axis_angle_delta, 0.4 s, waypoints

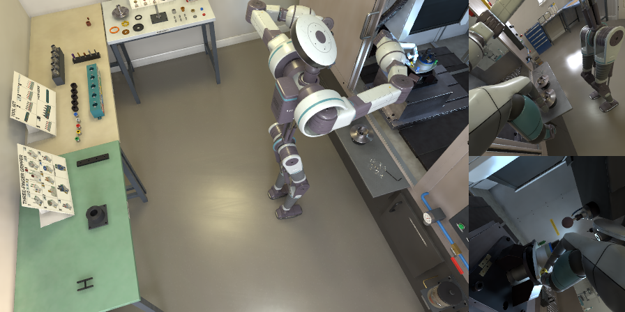R 805 191 293, 31 -53 -79, 92 -4 38, 0, tips 22 48 153, 24 77 155, 9 55 83. L 372 419 214, 5 1 -100, -6 100 1, 19, tips 22 -31 153, 23 -85 155, 9 -55 93. Base. Camera -615 -1071 1805, 11 52 -84, 96 -28 -5

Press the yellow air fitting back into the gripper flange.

right position: -0.7 0.1 1.5; thumb: 0.1 0.4 -0.1; index: 0.1 -0.5 -0.1; middle: 0.0 0.0 -0.1
left position: 0.0 0.0 0.0; gripper: 1.9; thumb: 0.0 0.0 0.0; index: 0.0 0.0 0.0; middle: 0.0 0.0 0.0
base: 0.0 0.0 0.0
